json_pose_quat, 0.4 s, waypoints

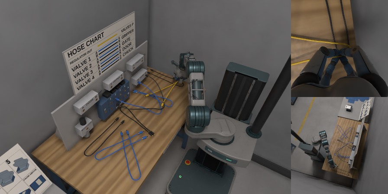R -321 -446 63, -22 -16 -96, -53 85 -2, 3, tips 0 -10 157, 13 0 157, 0 11 157, -11 0 157. Base. Camera 967 29 1146, -62 -38 -69, -53 85 1
{"arm": {"position": [-0.321, -0.446, 0.063], "rotation": [0.130, 0.270, -0.953, 0.046], "gripper": 0.003, "thumb": [0.000, -0.010, 0.157], "index": [0.013, 0.000, 0.157], "middle": [0.000, 0.011, 0.157], "ring": [-0.011, 0.000, 0.157]}, "base": [0.000, 0.000, 0.000]}

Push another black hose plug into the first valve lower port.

{"arm": {"position": [-0.367, -0.458, 0.070], "rotation": [0.175, 0.285, -0.940, 0.057], "gripper": 0.000, "thumb": [0.000, -0.004, 0.154], "index": [0.004, 0.000, 0.152], "middle": [0.000, 0.001, 0.152], "ring": [-0.002, 0.000, 0.152]}}
